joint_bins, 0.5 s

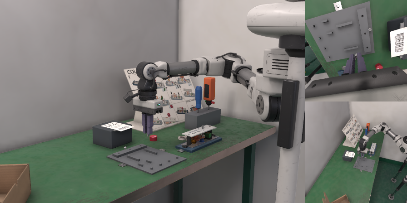R joints 38 101 -86 112 -77 89 -19, 669 148 888, -1 0 -100, 100 6 -1, 10. Torso joints 554. Base. Camera -295 1022 1284, 71 -67 -21, -68 -73 -1

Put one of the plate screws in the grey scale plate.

196 128 149 175 138 134 110 0 128 128 128 128
